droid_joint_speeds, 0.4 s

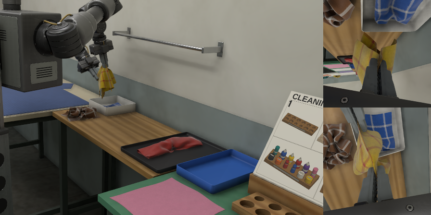R joints 112 -14 -113 65 -73 15 -84, 606 48 265, 26 -4 -96, 92 -28 27, 4. L joints 84 31 -95 68 -48 39 25, 632 124 184, -5 -78 -62, 92 -28 27, 3. Torso joints 745. Base. Camera -818 -1268 598, 80 54 -27, 57 -82 5

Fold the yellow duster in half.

[0.00, -0.01, 0.00, 0.00, 0.00, 0.00, 0.00, 1.00, -0.01, 0.00, 0.00, -0.01, 0.01, 0.01, -0.01, 0.95, 0.000, 0.000, 0.000, 0.000]
